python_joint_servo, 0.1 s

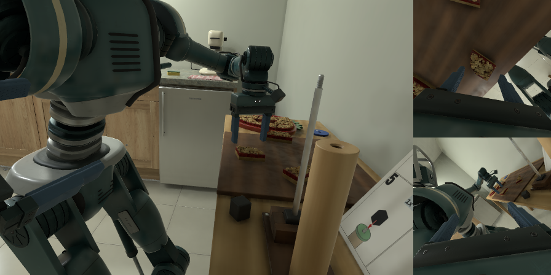R joints -32 24 60 129 -35 103 -22, 181 -292 221, 17 98 0, 79 -14 -60, 110. L joints 59 55 -65 130 -104 101 13, 340 199 71, 0 0 -100, -84 -55 0, 76. Torso joints 405. Base. Camera 397 -499 314, -23 91 -34, 96 26 5
right.servo_j([-0.556, 0.413, 1.051, 2.246, -0.610, 1.803, -0.376])
right.gripper.move(0.110)
left.servo_j([1.037, 0.952, -1.129, 2.271, -1.809, 1.756, 0.235])
left.gripper.move(0.076)
torso.move(0.405)
base.move(0.000, 0.000, 0.000)

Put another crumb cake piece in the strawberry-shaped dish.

left.servo_j([0.989, 0.968, -1.157, 2.262, -1.869, 1.710, 0.221])
